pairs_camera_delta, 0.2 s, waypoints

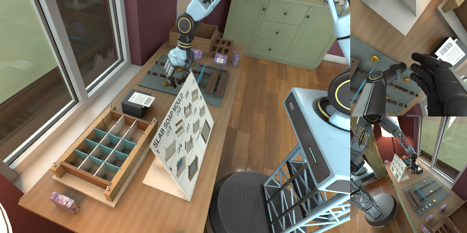R 6 -178 970, -17 70 69, -95 7 -31, 9, tips 0 -18 176, 30 15 178, 0 15 178, -30 16 178. Base. Camera 726, 6 -69 -72

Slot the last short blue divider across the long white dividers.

position x=+61 y=-58 z=+59 rotation rx=-0.6 ry=+10.4 rz=+10.5 thumb thumb_x=+0 thumb_y=+1 thumb_z=+0 index index_x=+0 index_y=+0 index_z=+1 middle middle_x=+0 middle_y=+0 middle_z=+0 ring ring_x=+0 ring_y=-1 ring_z=+0 | base forward=+0 left=+0 turn_left=+0.0
